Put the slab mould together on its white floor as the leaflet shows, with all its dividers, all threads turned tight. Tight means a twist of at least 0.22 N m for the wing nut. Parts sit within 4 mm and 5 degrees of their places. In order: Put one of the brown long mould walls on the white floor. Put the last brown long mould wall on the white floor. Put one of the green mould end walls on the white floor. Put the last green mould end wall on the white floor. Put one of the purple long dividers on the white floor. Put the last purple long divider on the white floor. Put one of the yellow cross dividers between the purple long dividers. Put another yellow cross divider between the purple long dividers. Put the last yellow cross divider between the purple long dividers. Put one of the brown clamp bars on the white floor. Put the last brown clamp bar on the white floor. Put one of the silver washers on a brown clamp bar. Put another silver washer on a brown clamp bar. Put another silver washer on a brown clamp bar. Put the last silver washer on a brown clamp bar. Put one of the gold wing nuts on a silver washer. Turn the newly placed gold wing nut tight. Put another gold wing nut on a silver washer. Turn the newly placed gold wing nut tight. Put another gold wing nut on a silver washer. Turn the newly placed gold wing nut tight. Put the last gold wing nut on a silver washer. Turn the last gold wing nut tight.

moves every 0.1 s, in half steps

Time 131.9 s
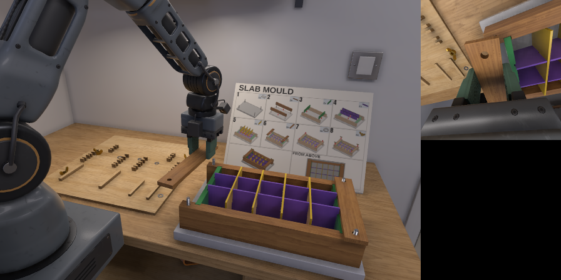C523 R496584417500600501591501459039e451480371

R527512489500476500500
R514532495500488500500
R506528497
hold
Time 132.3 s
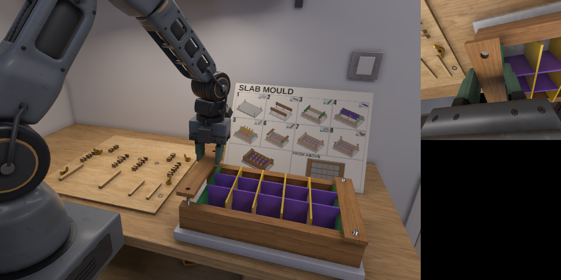C523 R500588416500600500595501469039e455482372

hold
hold
R499510501500498500500
R497518500
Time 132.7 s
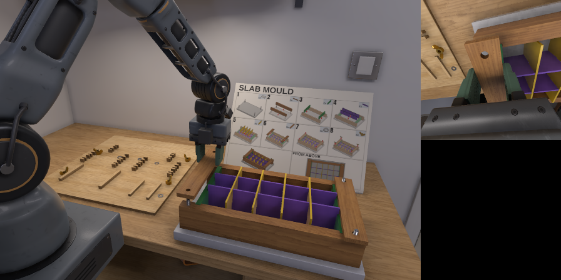C523 R500589416500600501595500470039e455482372

R499522499
R499522499
R500522500
R500522500497500500500
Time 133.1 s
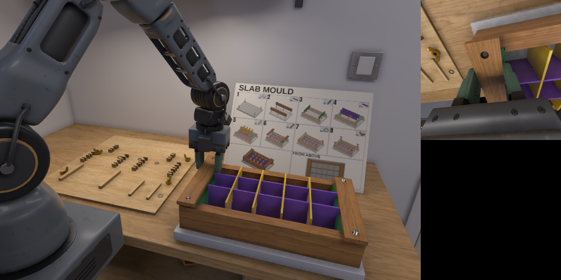C523 R499594415500600501595500470039e457484374

R500514500
R500504500500500500500
hold
hold
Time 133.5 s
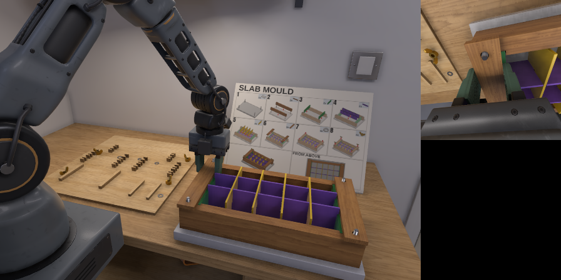C523 R499595416500600500595500470039e458485375

R500500500500500500513
hold
hold
hold
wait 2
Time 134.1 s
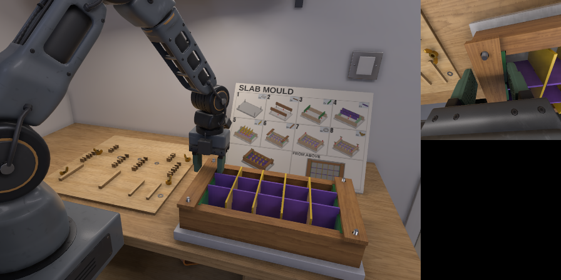C523 R499595416500600500595500470052e458485375

R500496500
R500476500
R496458504500498500476
R476462522500486500500
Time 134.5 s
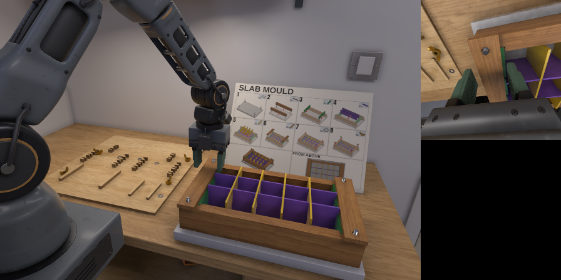C523 R499592416500600500595500470052e456483373

R454480542500472500500
R441498554500464500500
R438510556500464500500
R439516555500464500500
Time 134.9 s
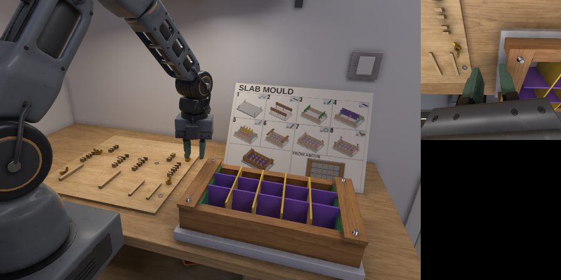C523 R488589426500600500600500493028e450483377

R439516555500464500500
R438516556501462501500
R438516556501462501500
R439516555500464500500
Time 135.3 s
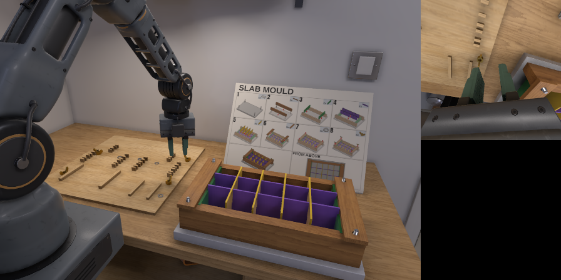C523 R475593437500600500598500520028e446485384

R438516556500464500500
R438514556500462500500
R439514555501464501500
R439516555501464501500
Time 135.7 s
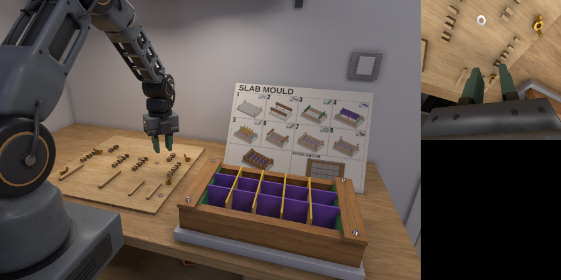C523 R462596449500600500589500546028e441489391

R439516555500464500500
R439516555500464500500
R439516555501464501500
R439516555501464501500
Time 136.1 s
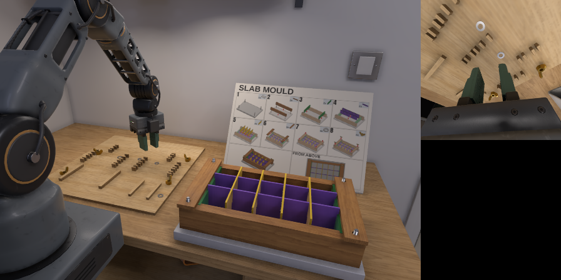C523 R449599461500600500573500568028e435495398

R442514552500464500500
R454518542500472500500
R469522528501482501500
R485516513501490501500
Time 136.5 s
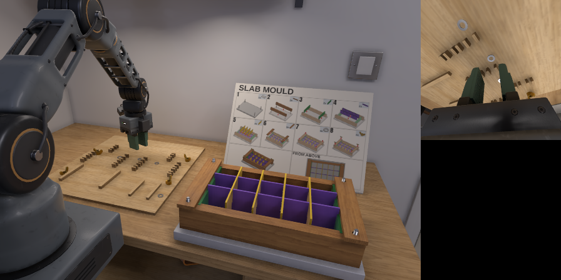C523 R439603470500600500558501582028e431501404

hold
hold
R500498500
hold
hold
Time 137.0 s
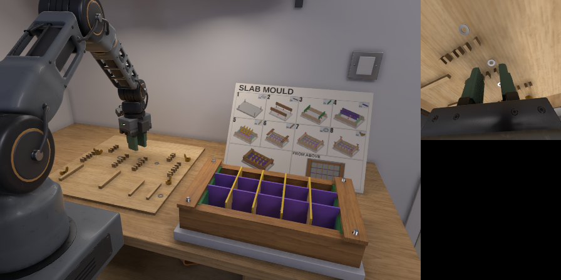C523 R438604471500600500556500583028e431502405

R500514500
R500528500500502500500
R500538500
R501538499
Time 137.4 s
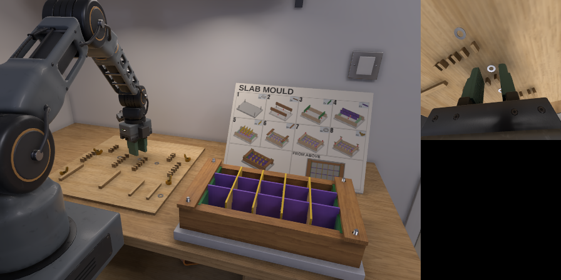C523 R438610471500600500557500582028e431505407

R501536499
R500532500
R500518500
hold
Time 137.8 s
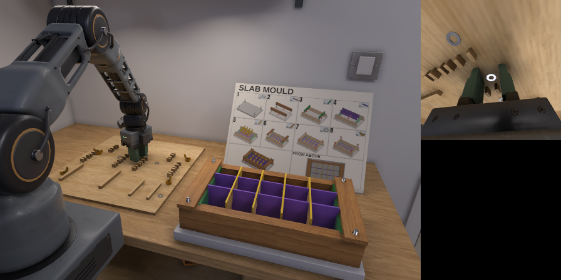C523 R439615471500600500557500582028e431508409

R500500500
R500500500500500500472
hold
hold
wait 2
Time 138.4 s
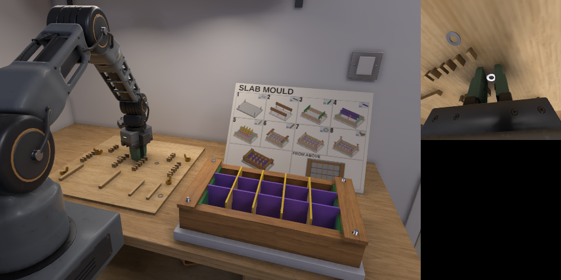C523 R439615471500600500557500582015e431508409

hold
R500496500
R501476499
R507454496
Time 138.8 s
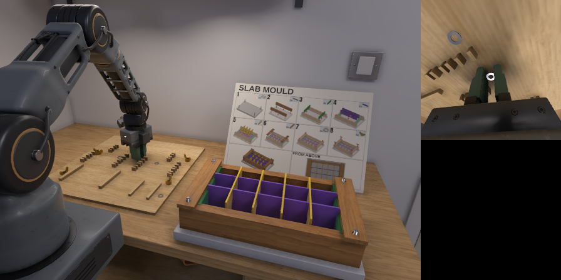C523 R439613471500600500557500582014e431507408

R531444477500498500500
R559448458
R579456444500498500500
R585464439
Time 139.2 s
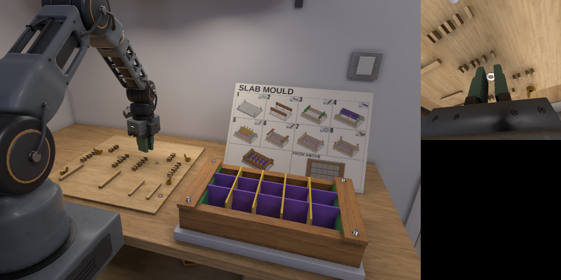C523 R449602463499600500556500583014e436498401

R585470439499496499500
R586470440
R588470439500496500500
R587468438
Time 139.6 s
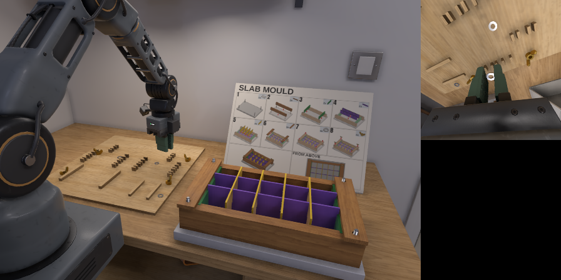C523 R467596450500600501554500584014e444490391

R587468438499498499500
R587468438499496499500
R588470439
R588470439500498500500
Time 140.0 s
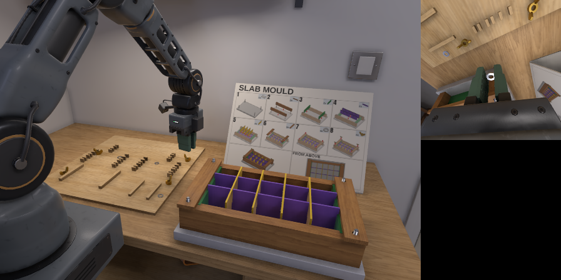C523 R483590439500600501552500585014e450486382

R582472442499498499500
R576478447499496499500
R551506464
R526532481
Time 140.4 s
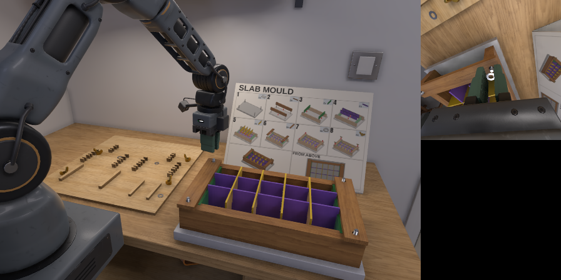C523 R501586426500600501550500586014e456485377

R507530496
R500512500
hold
hold
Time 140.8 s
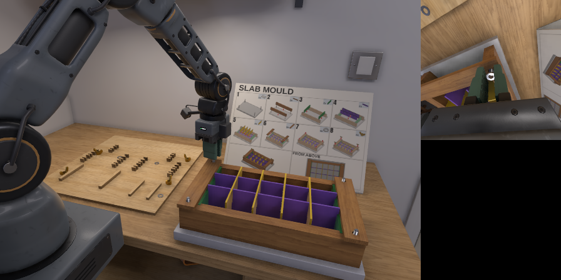C523 R502590426500600500550500586014e457487378

R504506499
R506512497
R504518496
R501518499
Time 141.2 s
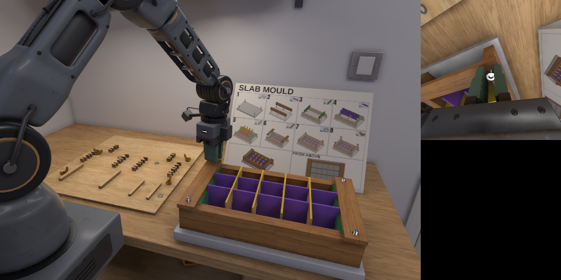C523 R502591425500600500550500586014e458488378

hold
hold
R500502500
hold
R500500500500500500511
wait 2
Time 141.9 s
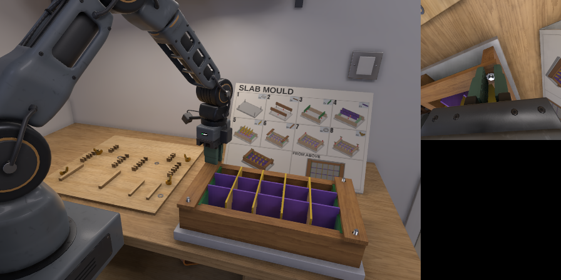C523 R502593425500600500550500586014e459488379

hold
hold
hold
R500498500500500500503
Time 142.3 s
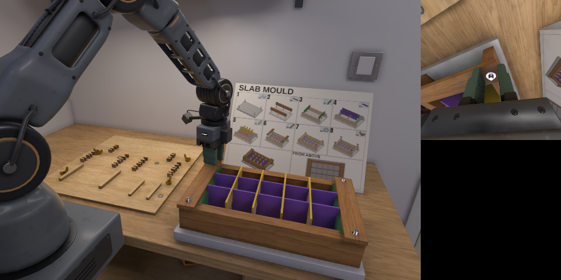C523 R502593425500600500550500586025e459488379

R493482504
R480470510
R452480527500498500500
R427500545
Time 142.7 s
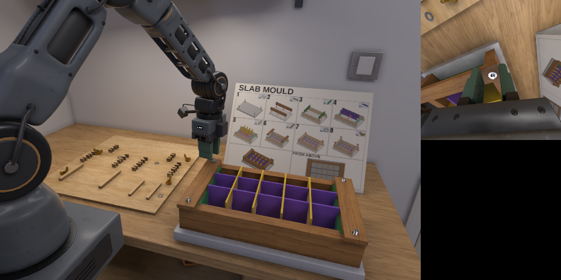C523 R498589428500600500550500587028e455486379

R413514552500496500500
R408516554
R408514554500496500500
R408514554
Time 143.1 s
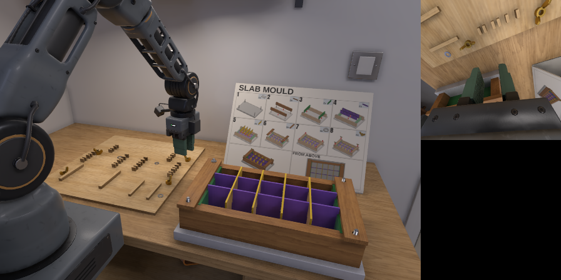C523 R479592439501600500548500588028e448486384

R407516555501496501500
R408516554
R408514554
R408514554500498500500
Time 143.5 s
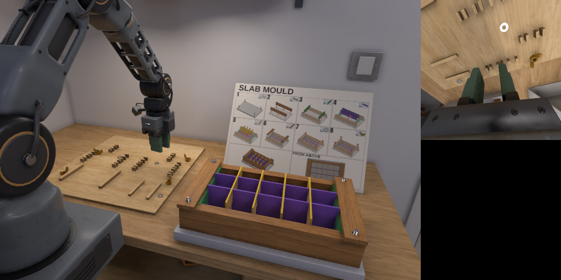C523 R462595449500600500546500589028e440489391

R408516554500496500500
R410516555501496501500
R411514554501496501500
R410514552
